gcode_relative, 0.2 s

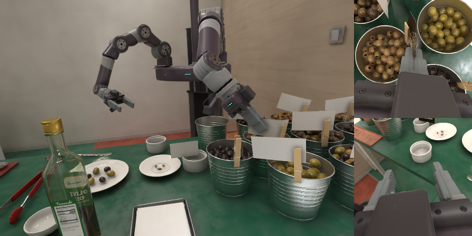R 467 -100 168, 2 94 -34, 100 -3 -1, 68. L 510 555 180, -20 63 -75, 98 10 -17, 4. Camera 1052 690 376, -75 -60 -29, -61 79 -7

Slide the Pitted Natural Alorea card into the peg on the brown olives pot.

T2 G91 G1 X0.0 Y-0.3 Z-0.8 A0.1 B-0.2 C0.0 S0.0
